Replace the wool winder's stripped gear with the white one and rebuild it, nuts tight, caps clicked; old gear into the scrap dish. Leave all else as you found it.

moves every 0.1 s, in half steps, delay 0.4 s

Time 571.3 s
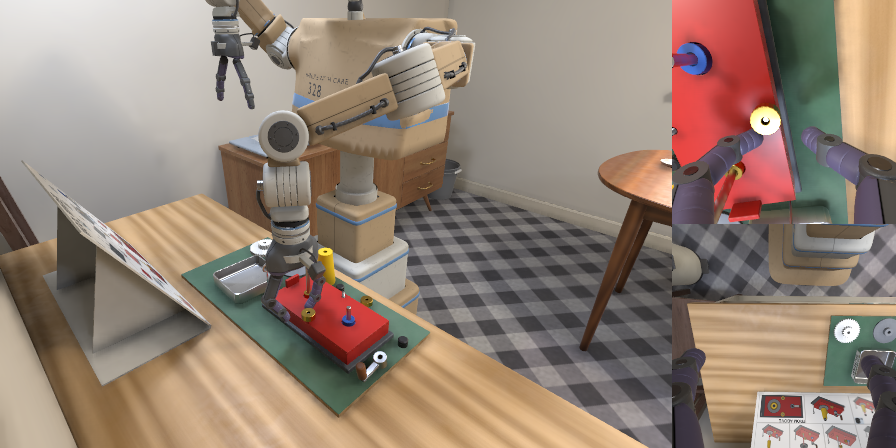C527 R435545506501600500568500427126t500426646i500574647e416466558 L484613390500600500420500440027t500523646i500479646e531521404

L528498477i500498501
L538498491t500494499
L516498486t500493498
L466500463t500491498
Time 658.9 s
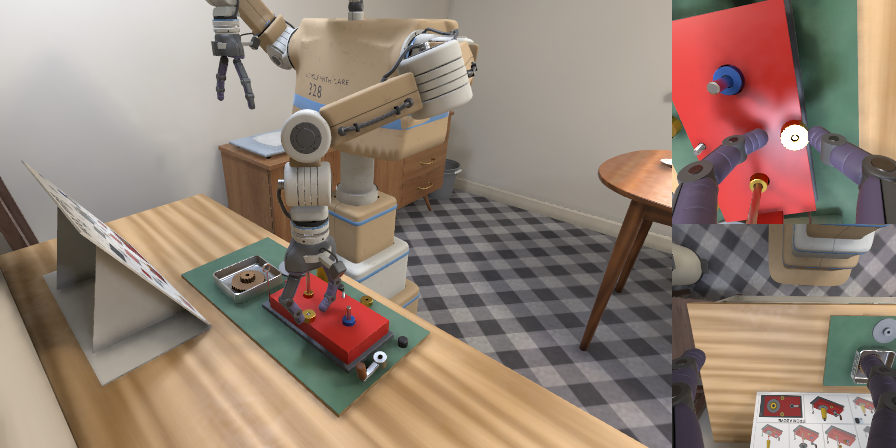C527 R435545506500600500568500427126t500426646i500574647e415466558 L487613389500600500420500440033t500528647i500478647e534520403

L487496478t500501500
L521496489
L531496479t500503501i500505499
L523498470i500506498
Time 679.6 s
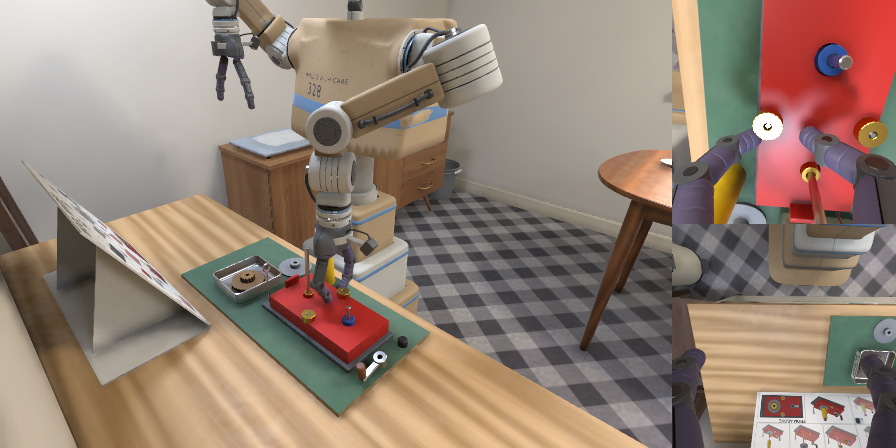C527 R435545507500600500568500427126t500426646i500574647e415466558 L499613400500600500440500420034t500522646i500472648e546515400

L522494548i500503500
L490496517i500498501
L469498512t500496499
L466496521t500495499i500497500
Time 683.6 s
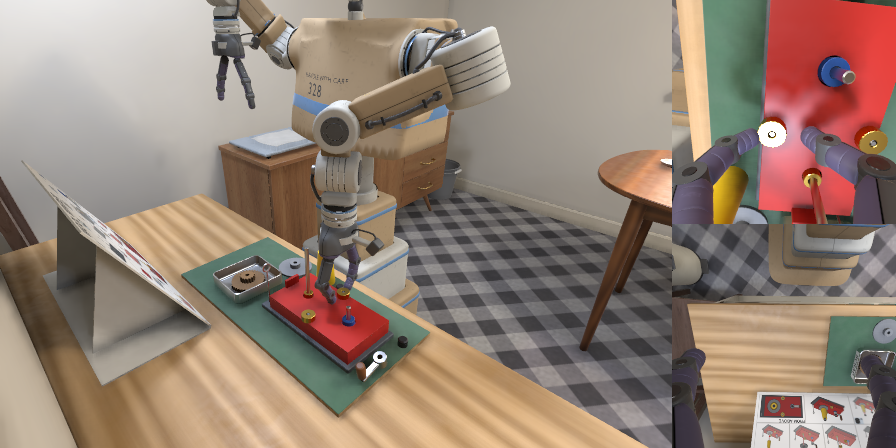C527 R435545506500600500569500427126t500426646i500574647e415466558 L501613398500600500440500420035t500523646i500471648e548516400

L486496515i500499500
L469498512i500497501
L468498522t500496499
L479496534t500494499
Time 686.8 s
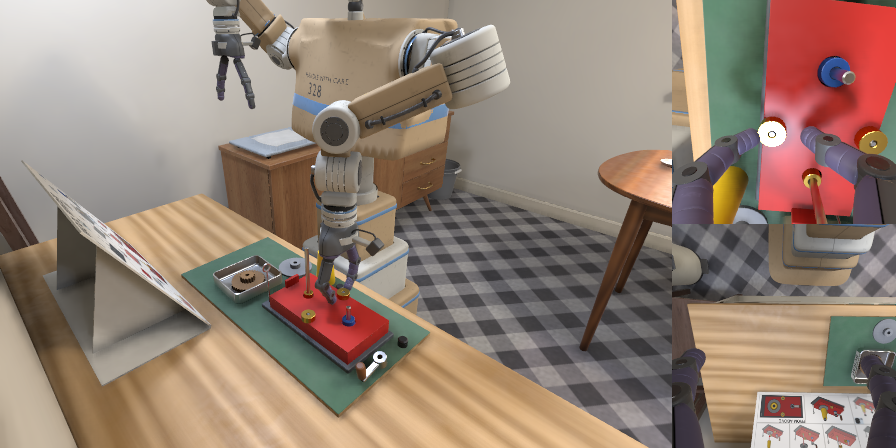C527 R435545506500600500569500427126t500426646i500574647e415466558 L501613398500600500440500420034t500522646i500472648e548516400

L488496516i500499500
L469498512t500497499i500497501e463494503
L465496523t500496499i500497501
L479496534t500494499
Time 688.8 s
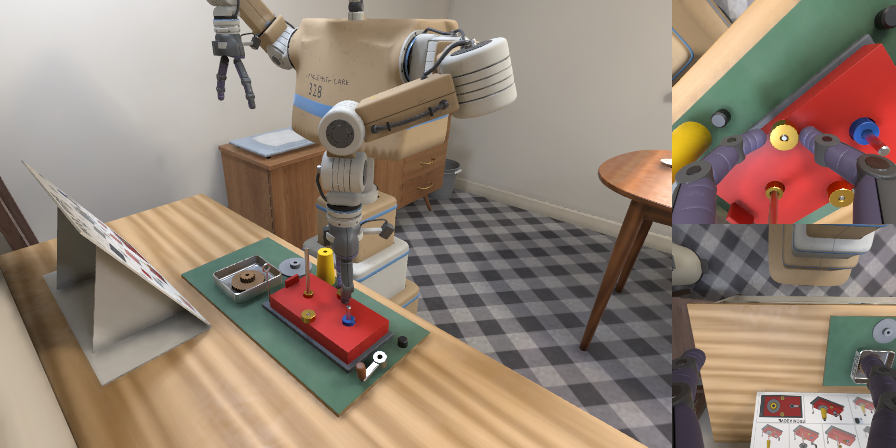C527 R435545506500600500568500427126t500426646i500574647e416466558 L501613401500600500512500401026t500520646i500478647e549519400

Lt500480492i500525488
Lt500475488i500533482
Li500532483
Lt500477489
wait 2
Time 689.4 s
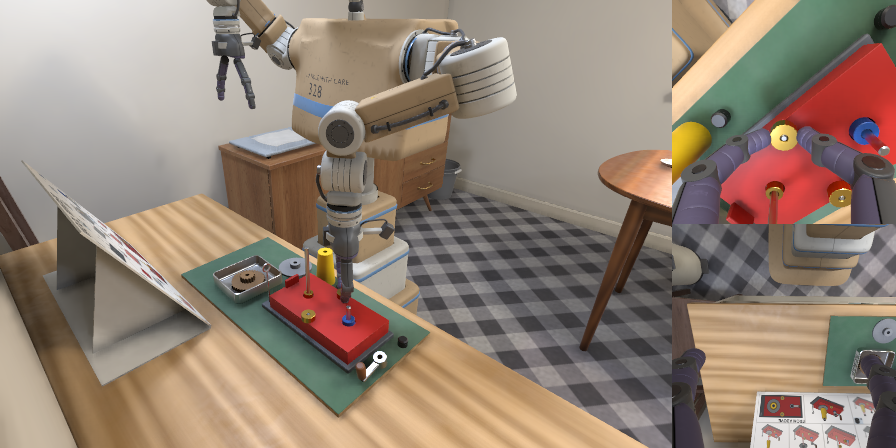C527 R435545506500600500568500427126t500426646i500574647e416466558 L501613401500600500512500401019t500518646i500482646e549519400

L500496504498540499500e488488500
L500496504498582499500
L498496503500598500500
L501496503500600500500
L501494503500600500500
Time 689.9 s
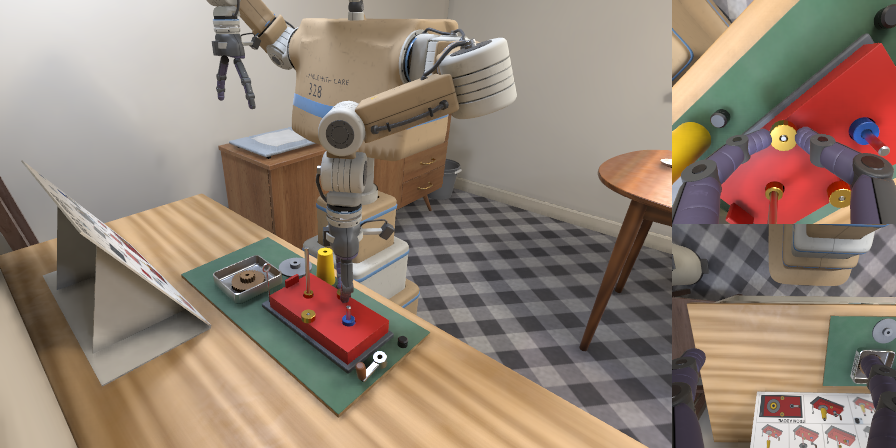C527 R435545506500600500568500427126t500426646i500574647e415466558 L501614401500600500508500400018t500517645i500483646e548518400

L500496504500592500500e489486503
L500496504500558500500
L501494503500522500500
hold
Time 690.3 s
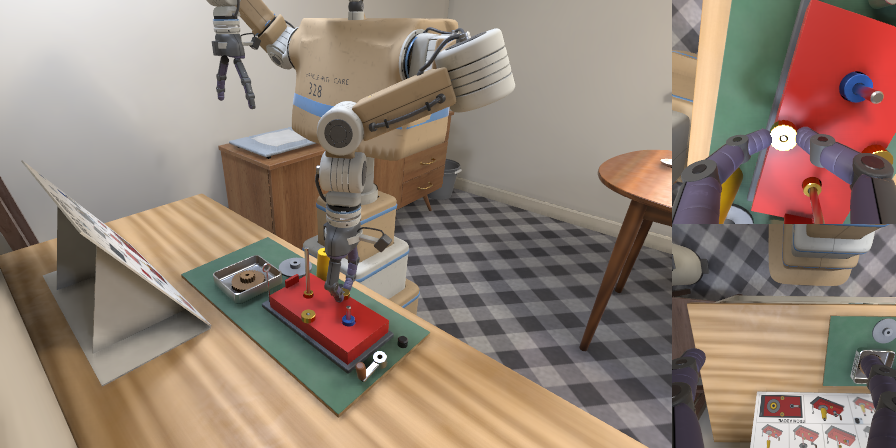C527 R435545506500600500568500427126t500426646i500574647e415466558 L501613401500600500439500421018t500517645i500483646e547516400

hold
hold
hold
hold
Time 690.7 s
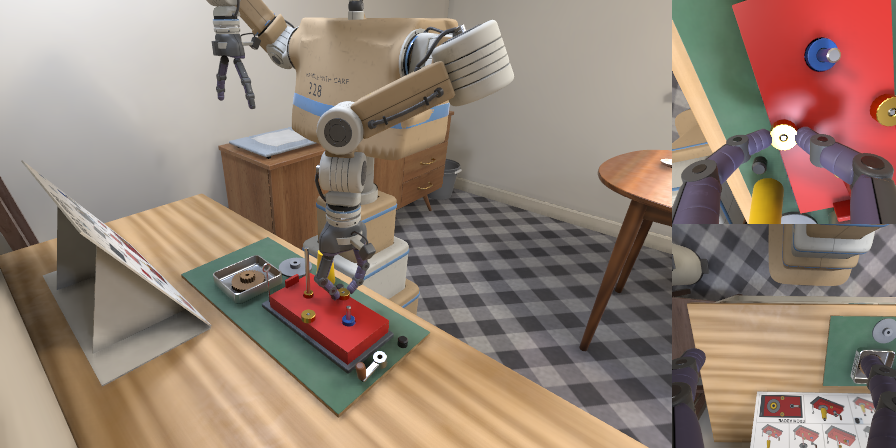C527 R435545506500600500568500427126t500426646i500574647e415466558 L501613401500600500415500447018t500517645i500483646e547514400

L501494503
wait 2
Lt500488496i500517494
Lt500501500i500501500
Lt500502500i500498500
Lt500504500i500496500
Lt500510500i500490500
Lt500523500i500477500
Lt500523500i500477500
hold
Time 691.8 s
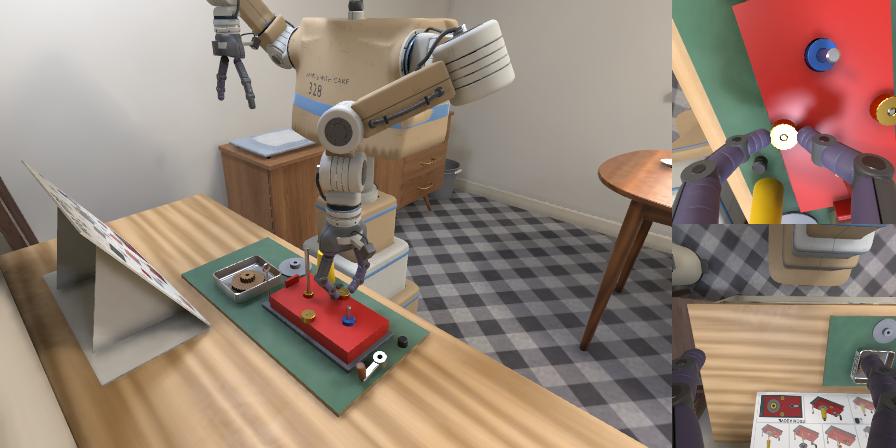C527 R435545506500600500568500427126t500426646i500574647e415466558 L501613402500600500415500447023t500520646i500481646e547514400

hold
hold
hold
hold
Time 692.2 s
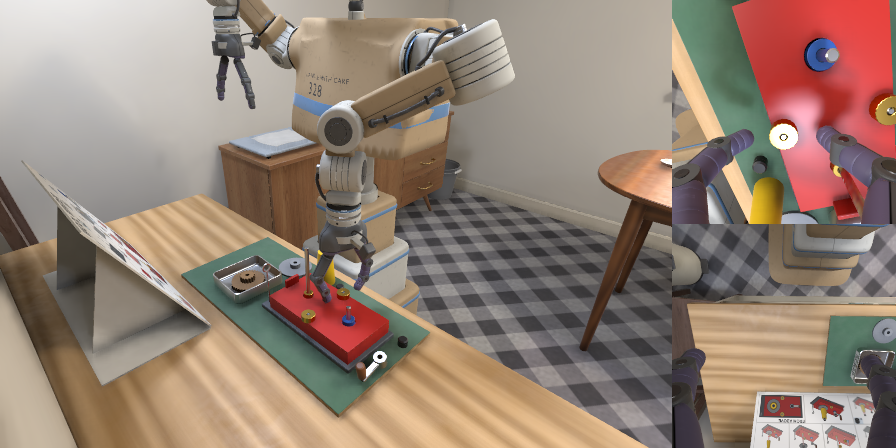C527 R435545506500600500568500427126t500426646i500574647e415466558 L501613401500600500415500447066t500542646i500460647e547514400

L501488503
L501476503
L503462495500498500500
L508450479501496498500
L514456457502492497500
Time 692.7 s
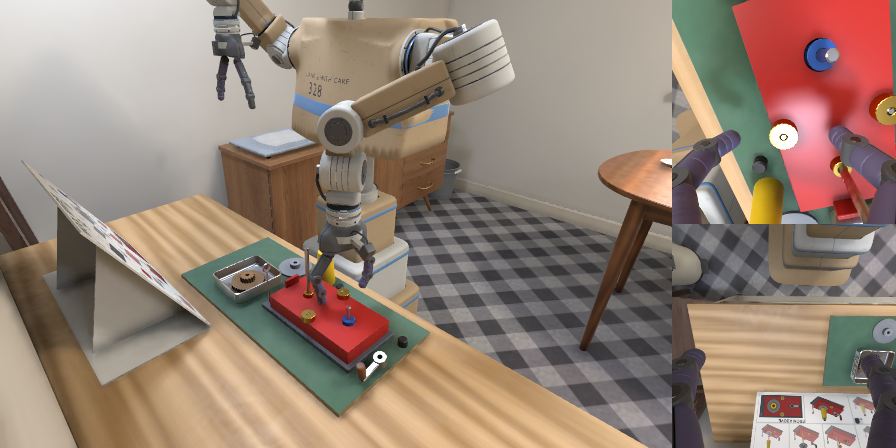C527 R435545506500600500568500427126t500426646i500574647e415466558 L501613401500600500415500447074t500546646i500455646e547514400

L522474434503488495500
L527494421503486495500
L528508416503484495500
L528516416503484495500
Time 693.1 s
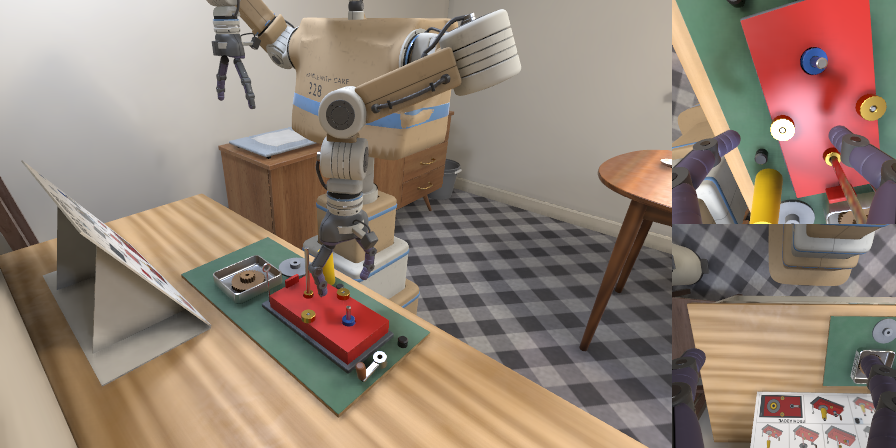C527 R435545506500600500568500427126t500426646i500574647e415466558 L502605398500600500416501445074t500546646i500455646e550509401

L526520420500486496500
L521522431500488496500
L518522448500490496500
L510514471498494499500
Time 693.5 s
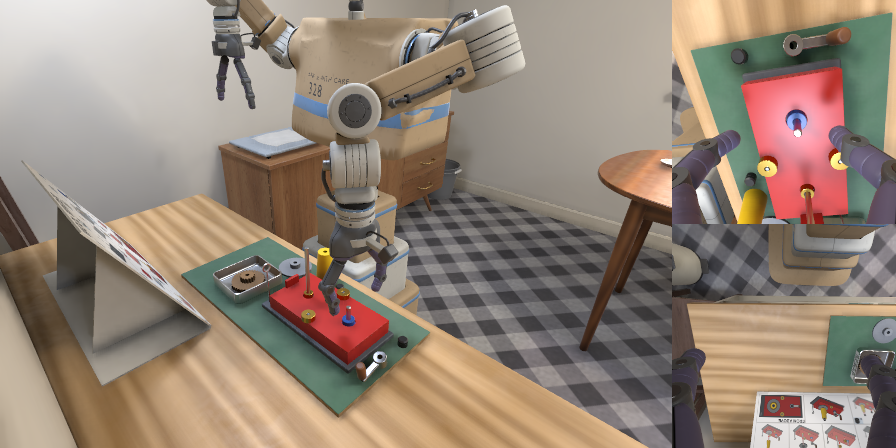C527 R435545506500600500568500427126t500426646i500574647e415466558 L508605380504600504423506436074t500546646i500455646e547512401

L505504489
hold
L500496504498500499500
hold
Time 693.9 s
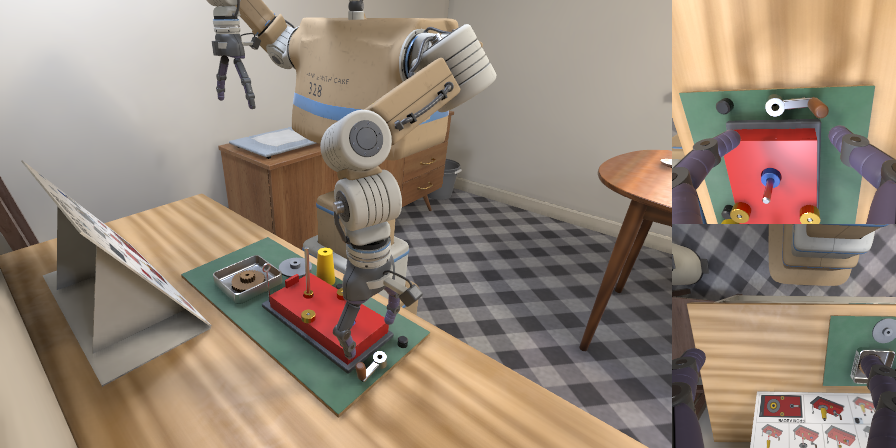C527 R435545506500600500568500427126t500426646i500574647e415466558 L512610366506600507429510430074t500546646i500455646e538518402

hold
L502498504
hold
L503498507
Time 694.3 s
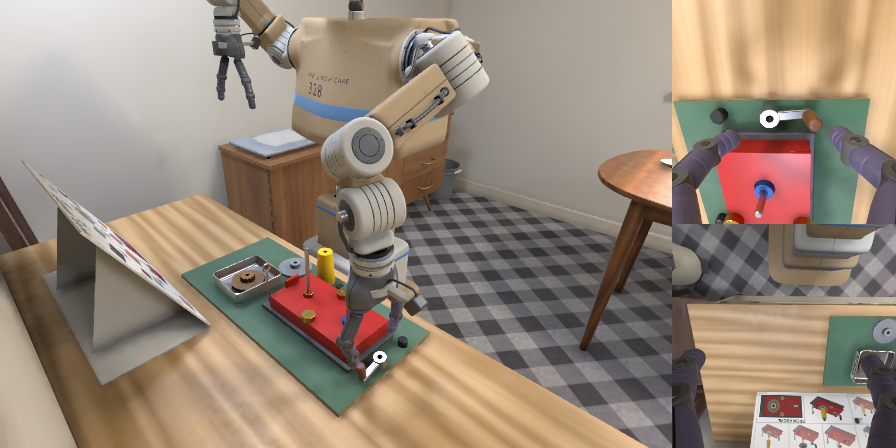C527 R435545506500600500568500427126t500426646i500574647e415466558 L512610365506600506430509430074t500546646i500455646e538518402

L503498507
hold
hold
L500512504
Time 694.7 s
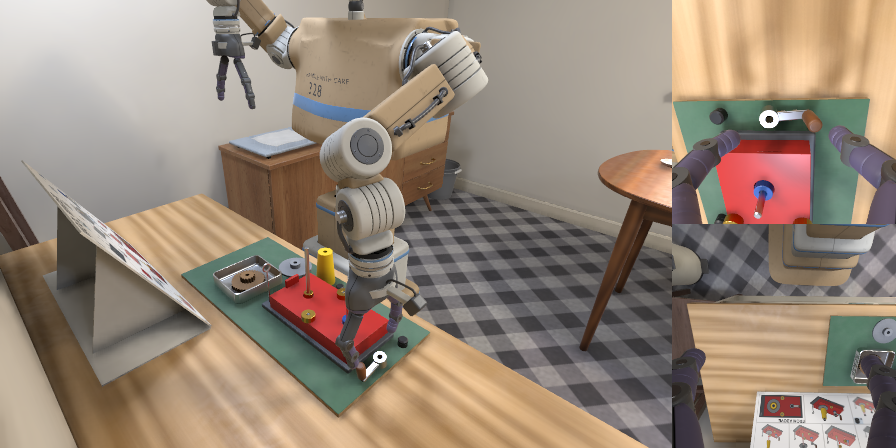C527 R435545506500600500568500427126t500426646i500574647e415466558 L512610365506600506430509430074t500546646i500455646e538518402

L500526504e484534504
L500536504e481544505
L502542504
L501534503
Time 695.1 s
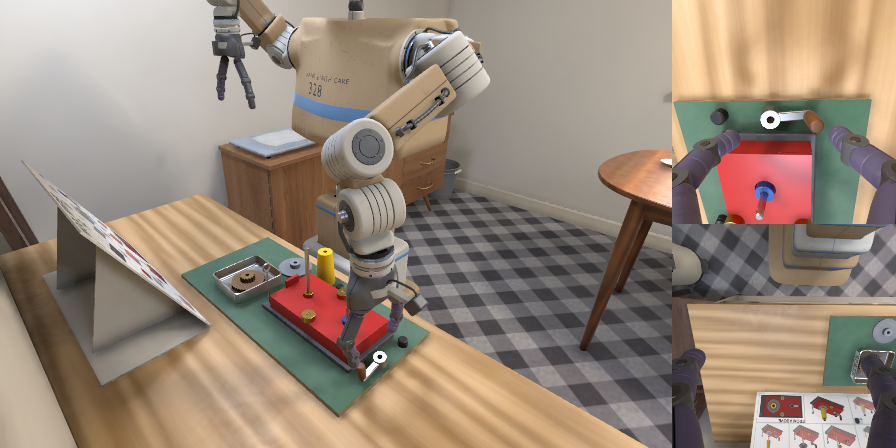C527 R435545506500600500568500427126t500426646i500574647e415466558 L513611365506600506430509429074t500546646i500455646e538519402

L500520504
hold
L501500505
hold
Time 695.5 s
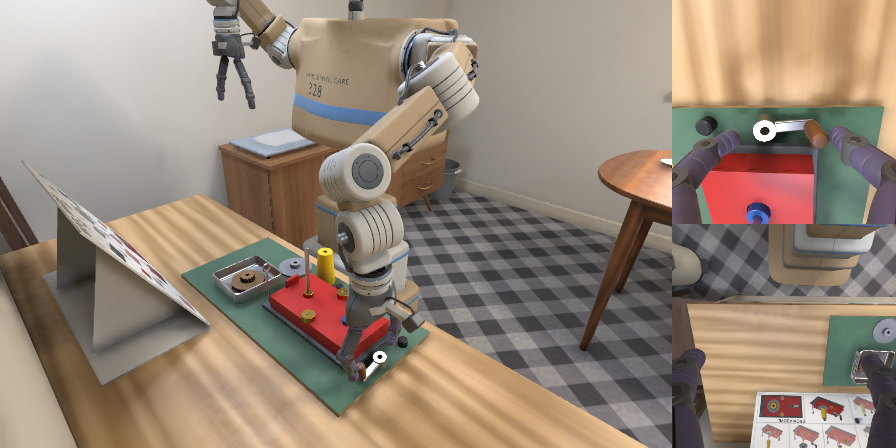C527 R435545506500600500568500427126t500426646i500574647e415466558 L513620365506600506430509429074t500546646i500455646e535527403

hold
hold
hold
L500494504
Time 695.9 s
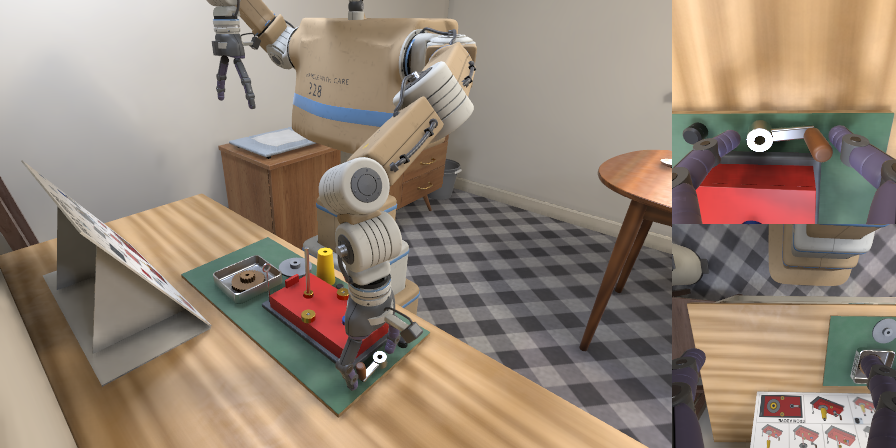C527 R435545506500600500568500427126t500426646i500574647e415466558 L512622365506600506430509429074t500546646i500455646e535528403

hold
L501494505
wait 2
Lt500495500i500505500
hold
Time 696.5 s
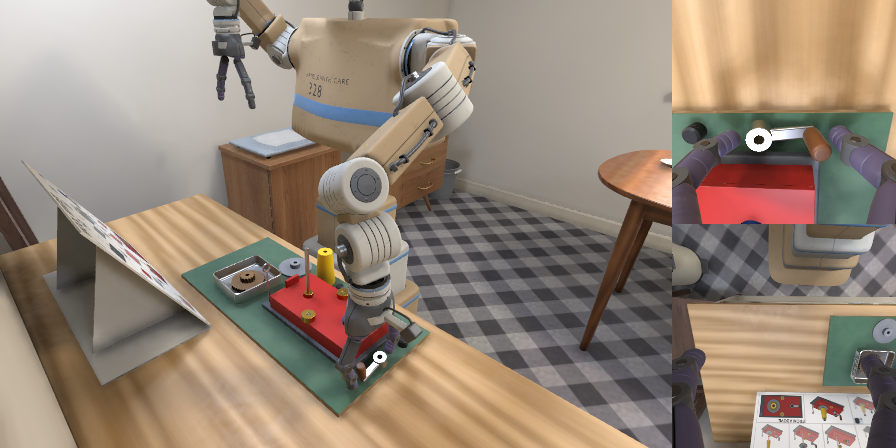C527 R435545506500600500568500427126t500426646i500574647e415466558 L512622365506600506430509430074t500546646i500455646e535528403

Lt500495500i500505500
Lt500495500i500505500
Lt500495500i500505500
Lt500495500i500505500
Lt500498500
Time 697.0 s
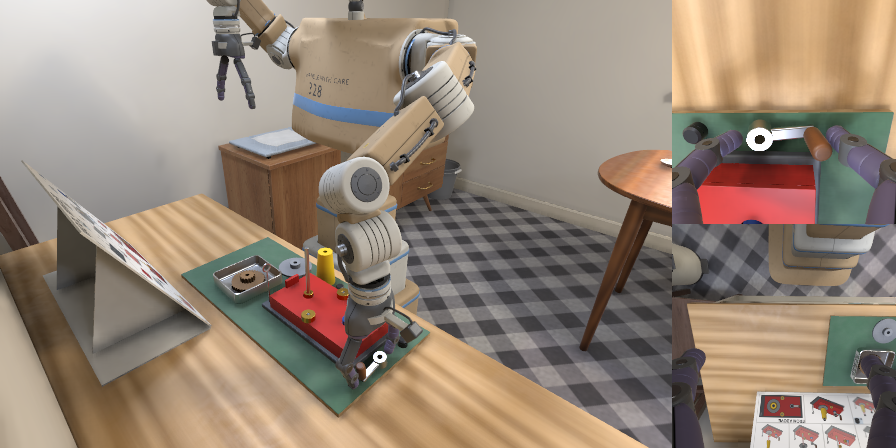C527 R435545506500600500568500427126t500426646i500574647e415466558 L512622365506600506430509429066t500542646i500459646e535528403

Lt500492499i500513498
Lt500487498i500521496
Lt500485497i500522495
Lt500484497i500523495
Lt500484497
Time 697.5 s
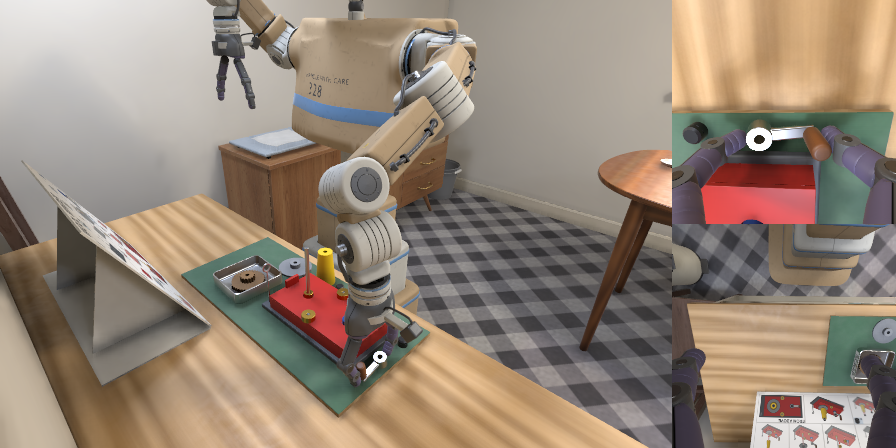C527 R435545506500600500568500427126t500426646i500574647e415466558 L512622365506600506430509429059t500538646i500462646e535528403

hold
hold
L502488504
L501478505500498500500
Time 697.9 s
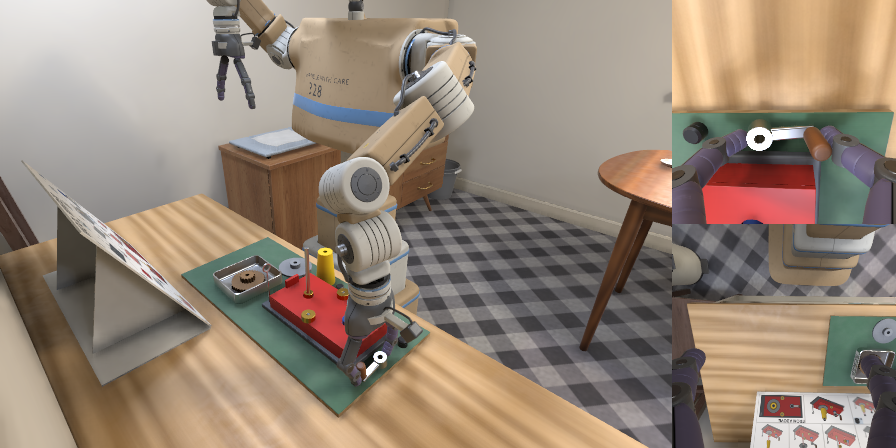C527 R435545506500600500568500427126t500426646i500574647e415466558 L512622365506600506430509429057t500537646i500463646e535528403

L499460509498488499500
L497446512496476500500
L498450515496470500500
L499460518496466500500
L497470517496464500500
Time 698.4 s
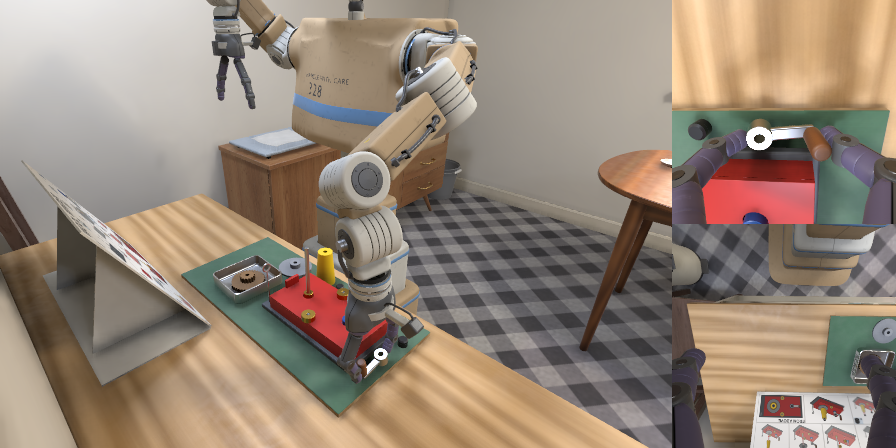C527 R435545506500600500568500427126t500426646i500574647e415466558 L512618365506600506432508427057t500537646i500463646e537525402

L495474516496464500500
L497478517496466500500
L497480517496464500500e507484500
L497482517496464500500e503478499
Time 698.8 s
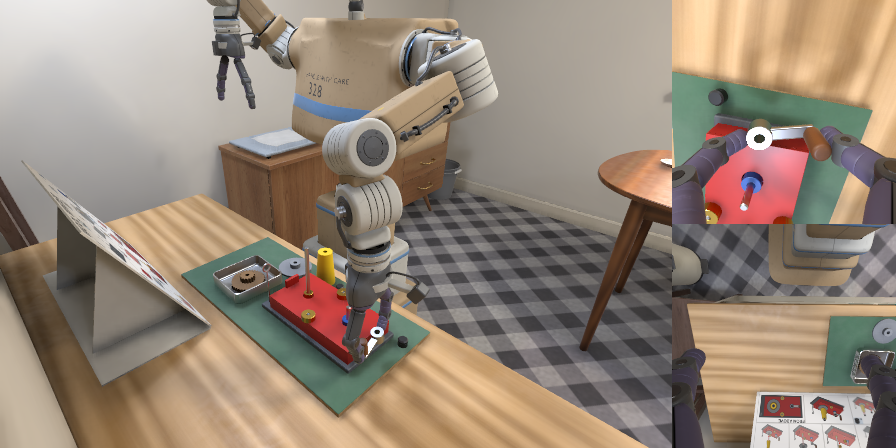C527 R435545506500600500568500427126t500426646i500574647e415466558 L511609368505600503453505412057t500537646i500463646e544519401

L495482516496466500500e499482502
L495484516496466500500
L497486517497464501500
L498486515497464501500e502490501
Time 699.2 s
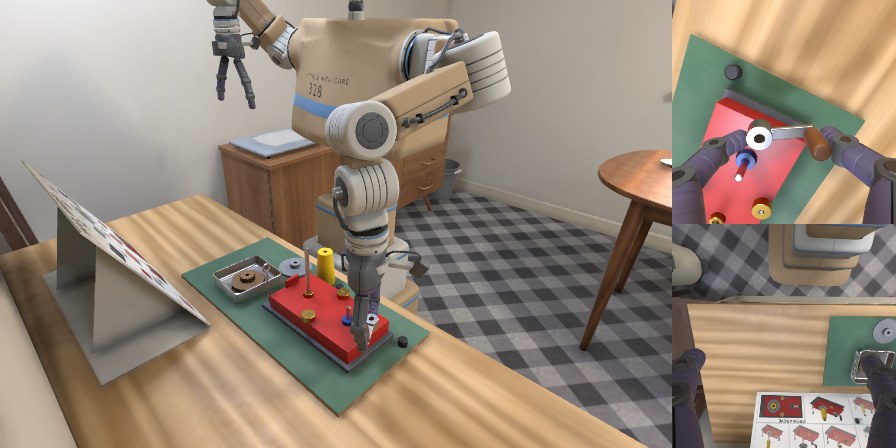C527 R435545506500600500569500427126t500426646i500574647e415466558 L510606371505600501478502403057t500537646i500463646e547516400

L498486515496466500500e496486502
L495486516494466499500e495490501
L495488516496466500500e492490502
L497490517496466500500e492496502
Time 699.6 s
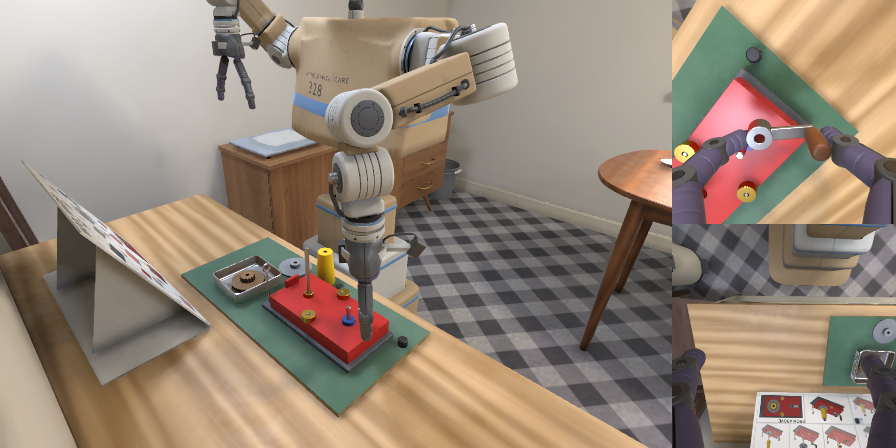C527 R435545506500600500568500427126t500426646i500574647e415466558 L509603373504600499505499400057t500537646i500463646e549513400

L495488516496464500500e495496501
L496490514496464500500e492492502
L496492514496466500500e489490503
L495492516496466500500e489492503
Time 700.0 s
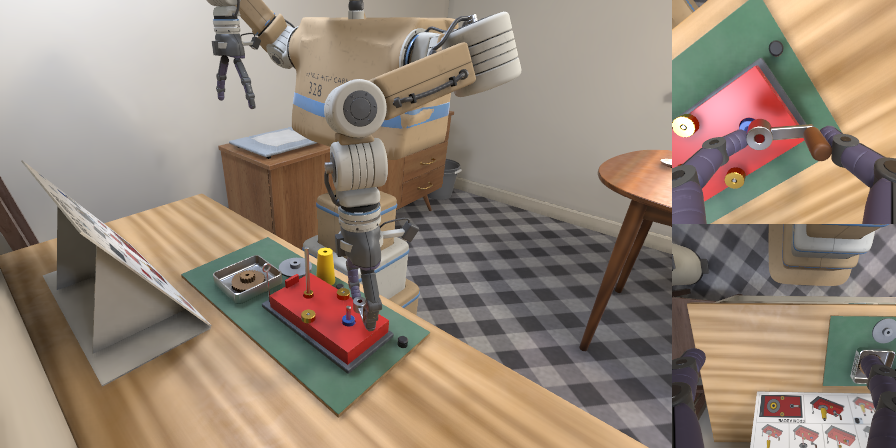C527 R435545506500600500568500427126t500426646i500574647e415466558 L508601376506600496530495405057t500537646i500463646e549511400

L495492516496466500500e490502501
L496498514496466500500e488508500
L499502513496470500500e487500502
L498500511497482501500
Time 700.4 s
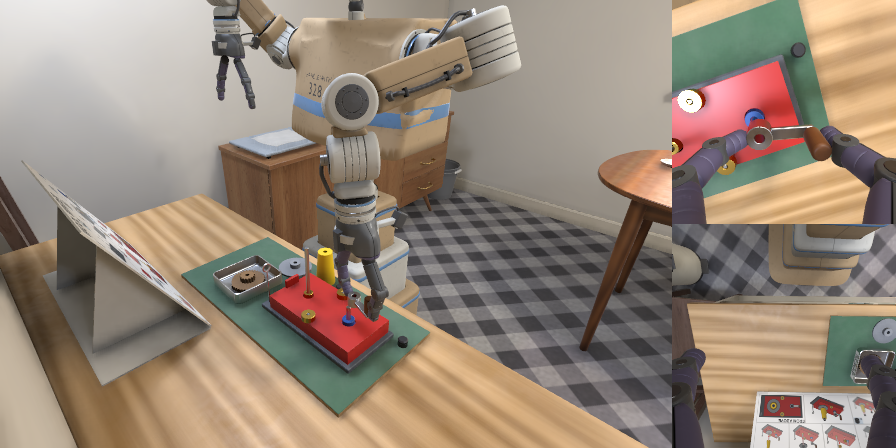C527 R435545506500600500568500427126t500426646i500574647e415466558 L507600378507600494554492417057t500537646i500463646e548509401

hold
hold
hold
hold
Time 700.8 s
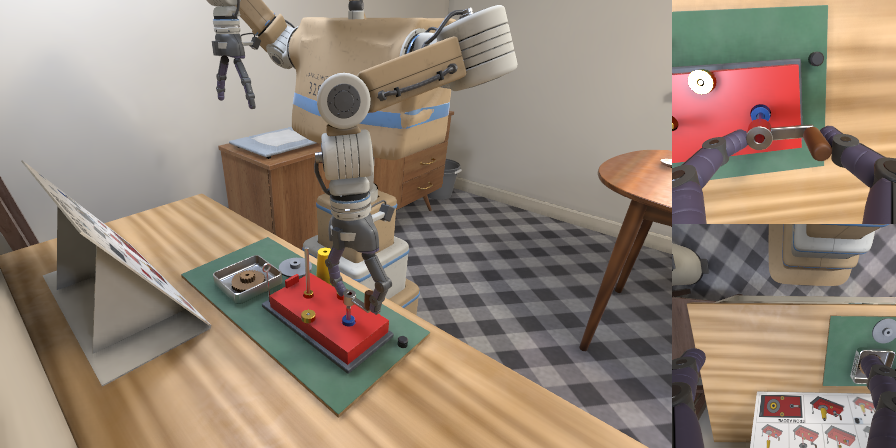C527 R435545506500600500568500427126t500426646i500574647e415466558 L507601381508599493570489430057t500537646i500463646e547509401

hold
L499496502498500499500
hold
L501498503
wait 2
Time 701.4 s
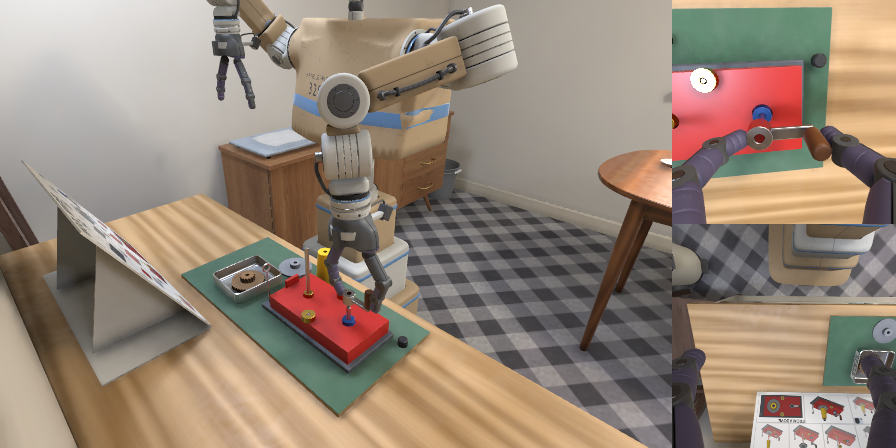C527 R435545506500600500568500427126t500426646i500574647e415466558 L507601380508599493571489430057t500537646i500463646e547509401

hold
L501502503
L499508502501498498500
L499510502
L501510503
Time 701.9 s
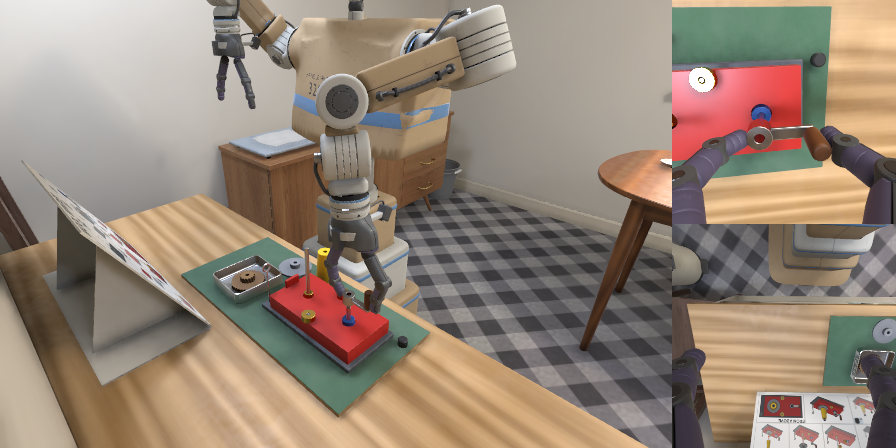C527 R435545506500600500568500427126t500426646i500574647e415466558 L507601380508599493571489430057t500537646i500463646e547509401

L501510503
L501510503
L501516503
L501520503
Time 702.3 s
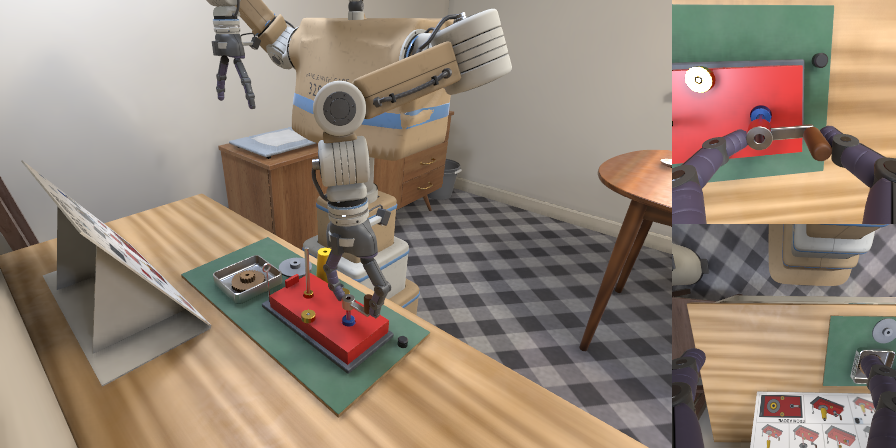C527 R435545506500600500568500427126t500426646i500574647e415466558 L507604380509599494571489431057t500537646i500463646e546511401

L501518503
L501512503
L501504503
hold
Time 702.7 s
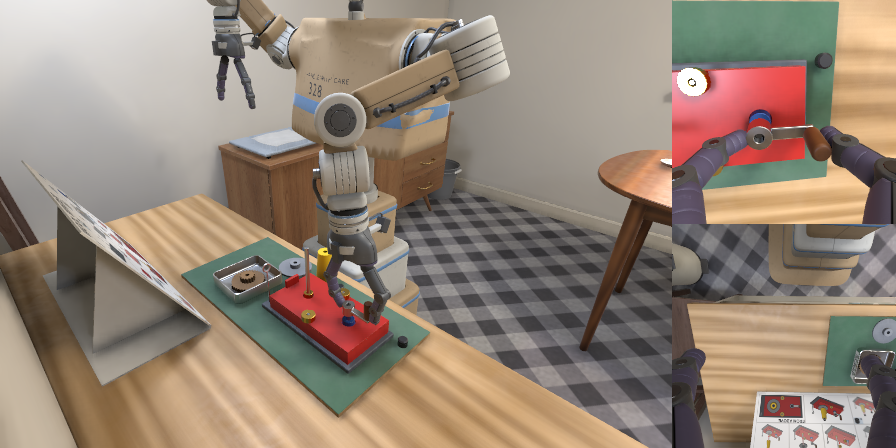C527 R435545506500600500568500427126t500426646i500574647e415466558 L507608380509599494571489431057t500537646i500463646e545514401

hold
Lt500492499i500512499
Lt500499500i500501500
Lt500502500i500498500
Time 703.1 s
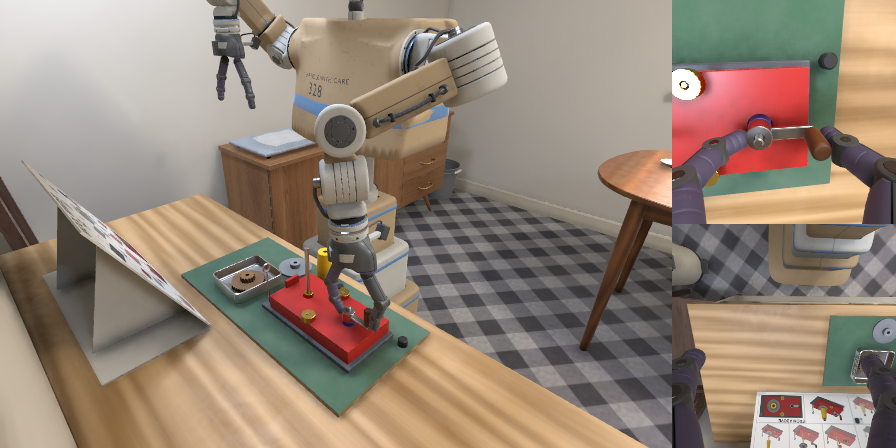C527 R435545506500600500568500427126t500426646i500574647e415466558 L507610380509599493571489431059t500538646i500462647e545515401

Lt500504500i500496500
Lt500506500i500495500
Li500495500
Li500497500
hold
L500494504
L501488503
L501466503
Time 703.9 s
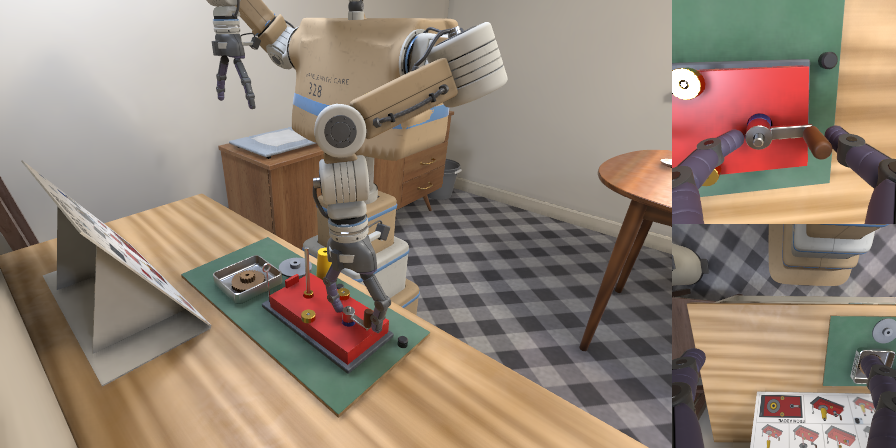C527 R435545506500600500568500427126t500426646i500574647e415466558 L507610380509599493571489431070t500544646i500457647e545515401

L501438503
L500438504
L501466505
L501490503
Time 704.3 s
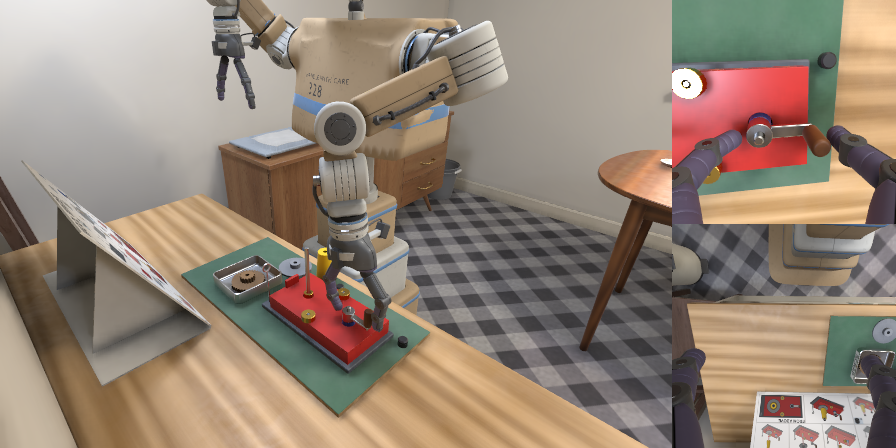C527 R435545506500600500568500427126t500426646i500574647e415466558 L507607380509599493571489431071t500544646i500457647e545513401

hold
hold
L488498528502508501500t500488500i500512500e489494503
L473500556503514502500e480484506
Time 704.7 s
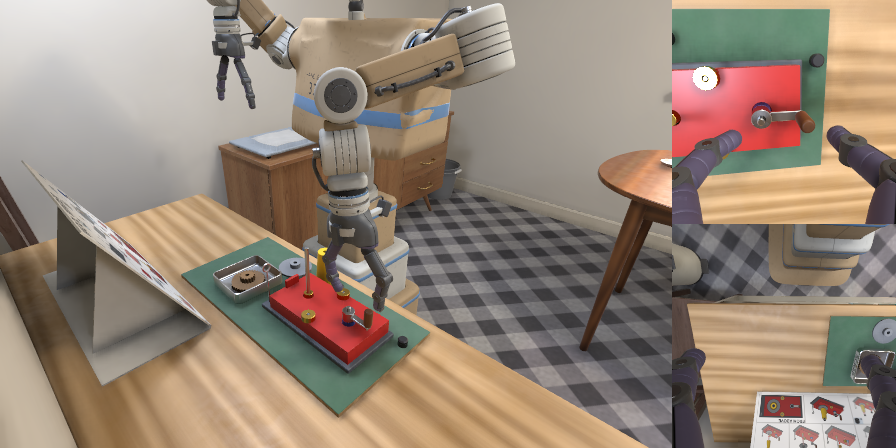C527 R435545506500600500568500427126t500426646i500574647e415466558 L507599380509599493571489431071t500544646i500457647e547509401

L459504578503518502500t500488500i500512500e473488507
L453504589502522504500t500496500i500504500e464494509
L453506593505524503500t500488497i500517496e463502508
L453506593505524503500t500495500i500505500e453506511
